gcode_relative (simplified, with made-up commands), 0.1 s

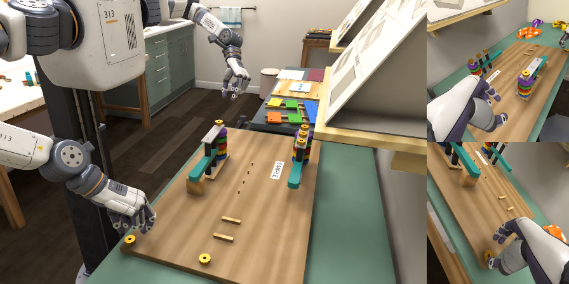R 314 -308 63, 0 0 -100, 88 48 0, 35, tips 15 22 125, 24 72 125, 6 72 126, -10 41 66, -22 39 59. L 354 266 194, -22 -37 -90, -86 50 0, 15, tips 15 -26 125, 15 -68 125, 6 -43 74, -10 -41 66, -21 -39 60. Base. Camera 687 -747 567, -32 83 -46, 93 36 -1

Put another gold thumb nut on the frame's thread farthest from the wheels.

T1 G91 G1 X-0.3 Y-1.3 Z0.3 A0.4 B0.1 C0.5 S34.6
T2 G91 G1 X0.0 Y0.0 Z0.0 A0.0 B0.0 C0.0 S14.8
